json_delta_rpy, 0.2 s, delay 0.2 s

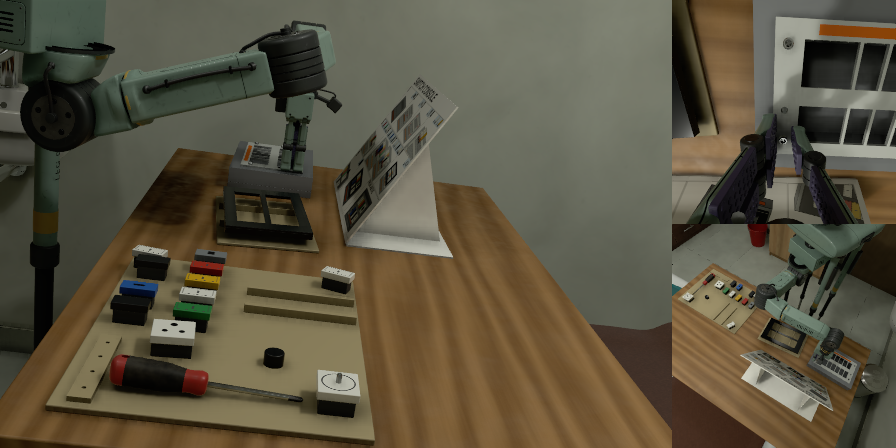R 468 446 68, 1 0 -100, -33 94 0, 15. Base. Camera 939 -1144 454, -21 93 -29, 96 26 14

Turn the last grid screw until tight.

{"arm": {"position": {"x": 1.6, "y": -2.3, "z": 1.1}, "rotation": {"roll": 0.0, "pitch": 0.0, "yaw": 21.4}}}
